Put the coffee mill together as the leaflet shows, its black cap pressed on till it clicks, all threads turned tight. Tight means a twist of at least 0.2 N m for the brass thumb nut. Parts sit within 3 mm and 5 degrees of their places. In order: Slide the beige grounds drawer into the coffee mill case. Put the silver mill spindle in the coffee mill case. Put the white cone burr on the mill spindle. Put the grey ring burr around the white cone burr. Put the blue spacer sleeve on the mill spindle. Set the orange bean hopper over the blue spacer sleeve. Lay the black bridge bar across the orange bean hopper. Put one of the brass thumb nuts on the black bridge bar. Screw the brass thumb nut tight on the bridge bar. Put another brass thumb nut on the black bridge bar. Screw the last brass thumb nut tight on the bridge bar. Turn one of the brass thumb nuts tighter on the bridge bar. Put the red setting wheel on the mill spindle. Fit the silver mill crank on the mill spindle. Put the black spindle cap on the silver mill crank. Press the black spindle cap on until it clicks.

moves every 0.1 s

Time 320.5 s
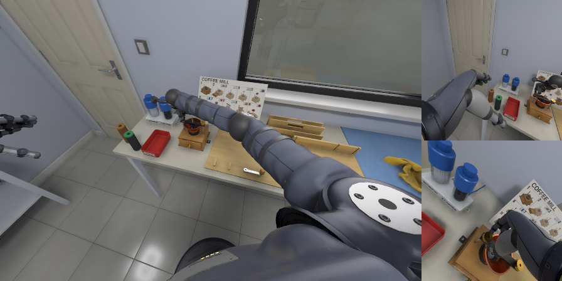C549 R462629404500600500509500600009t512528624i515561625m507545563r490543556l478542551e526579333 L383568313553565554550528418096t515512623i521394624m504394625r487393622l472396602e376595205 E476549

hold
Rt509513497i501490497
R500500500t506507499i501494499
Rt500501500i500499500
R499500500t500499500i500501500
Rt500497500i500502500
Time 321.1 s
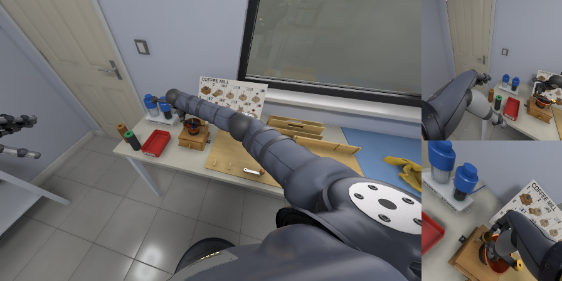C549 R462629404500600500509500600011t511527624i515562626m507545563r490543556l478542551e526579333 L383568313553565554550528418096t515512623i521394624m504394625r487393622l472396602e376595205 E476549

Rt501496500i500503500
Ri500503500
Ri500503500m500500501
Rt502501500i500503500m500500502r500498504l500500503
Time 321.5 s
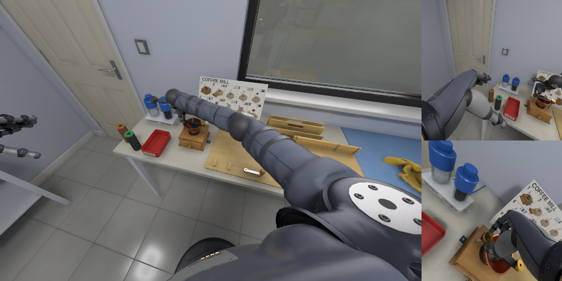C549 R462629404500600500509500600017t512524624i515565626m507545563r490543556l478542551e526579333 L383568313553565554550528418096t515512623i521394624m504394625r487393622l472396602e377595205 E476549

Rm500498507r500499504l501498505
Rt502501500m500499508r500498507l501498506
Ri500501500m500499508l500499503
Rt501500500m500499504r500499505l500500502
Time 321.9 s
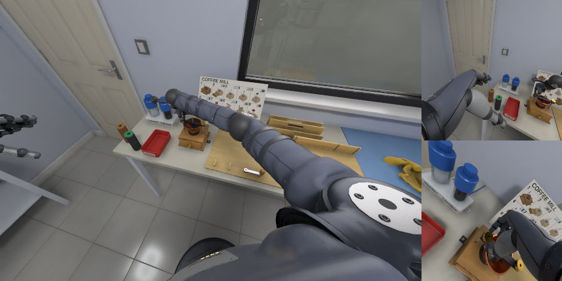C549 R462629404500600500510500600016t514525624i515568626m507543571r490540563l478540557e526579333 L383568313553565554550528418096t515512623i521394624m504394625r487393622l472396602e377595205 E476549

Rm499500502r500500502l500500502
Rm499500501r500500502
hold
Rl500499501
R500500500500499500500
R500500500500498500500l501499500
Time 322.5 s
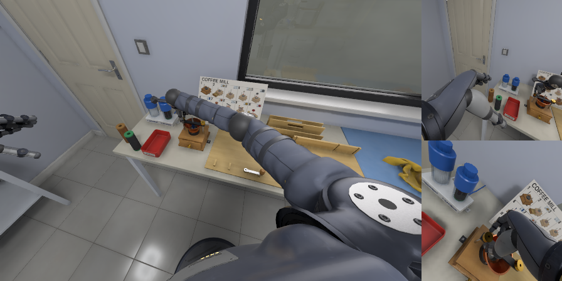C549 R462629404500600500509500600016t514525624i516568626m506543573r490540566l478539559e527579333 L383568313553565554550528418096t515512623i521394624m504394625r487393622l472396602e377595205 E476549

hold
R499500500
hold
hold
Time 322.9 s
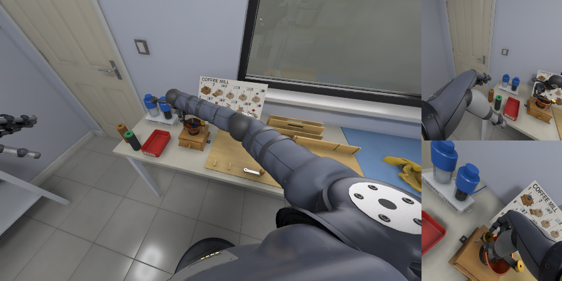C549 R462629404500600500508500600016t514525624i516568626m506543573r490540566l479539559e526579333 L383568313553565554550528418096t515512623i521394624m504394625r487393622l472396602e377595205 E476549

hold
R500500499
hold
hold
Rm500501501l500500501
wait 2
